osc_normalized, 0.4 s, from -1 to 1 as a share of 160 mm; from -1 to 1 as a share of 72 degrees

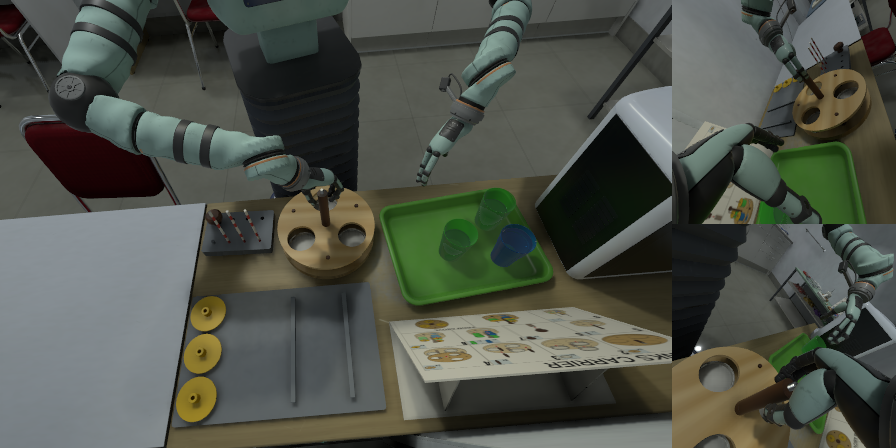R 406 -57 173, 1 -2 -100, -2 100 -2, 27, tips 12 20 104, 20 59 105, 5 59 105. L 433 197 203, 0 0 -100, -49 87 0, 81, tips 13 10 103, 18 -89 104, 3 -89 105. Base. Camera 829 -149 756, -51 14 -85, 33 94 -4

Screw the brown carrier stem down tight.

[-0.003, 0.001, 0.001, 0.009, 0.002, 0.662, 0.32, 0.000, 0.000, 0.000, 0.000, 0.000, 0.000, 0.000, 0.000, 0.000, 0.000, 0.000, 0.000, 0.000, 0.000, 0.000, -1.00, 0.000, 0.000, 0.000, 0.000, 0.000, 0.000, 0.000, 0.000, 0.000, 0.000, 0.000, 0.000]
